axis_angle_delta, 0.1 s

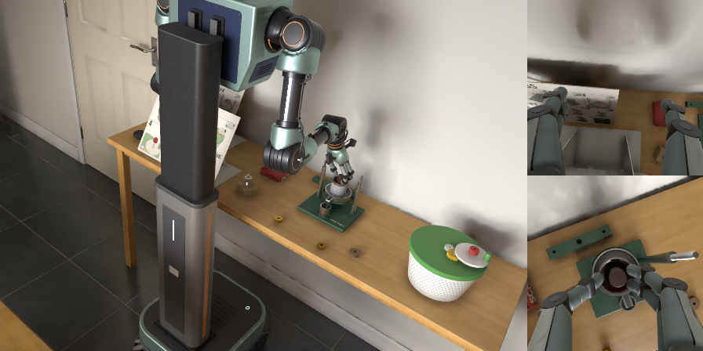R 367 -306 929, 31 -14 -94, -30 -95 4, 31, tips 0 -25 146, 12 24 146, -12 23 146. L 441 260 1162, 50 2 -87, 5 -100 0, 126, tips 0 75 145, 12 -74 147, -12 -74 147. Base. Camera -1003 -882 1862, 69 46 -55, 60 -79 10

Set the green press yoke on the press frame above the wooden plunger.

right position: 0.0 0.0 0.9; gripper: 3.2; thumb: 0.0 -0.1 0.0; index: 0.0 0.0 0.0; middle: 0.0 0.1 0.0
left position: 0.0 0.0 0.0
base: 0.0 0.0 0.0
